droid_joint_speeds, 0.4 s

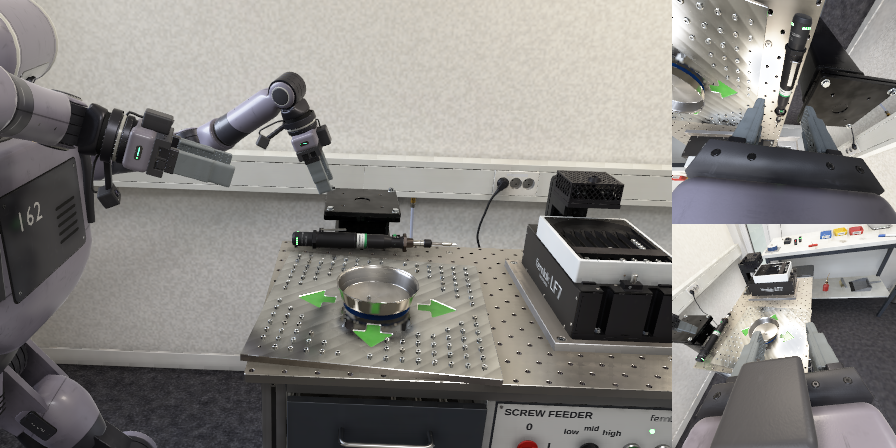R joints 138 24 -99 131 -122 78 -77, 414 -28 311, 92 22 -32, 24 -97 2, 60. L joints 74 53 -43 89 62 -105 21, 538 404 165, 38 9 -92, 0 99 10, 52. Torso joints 264. Camera 580 -783 526, -1 93 -36, 100 2 3

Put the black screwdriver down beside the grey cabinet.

done
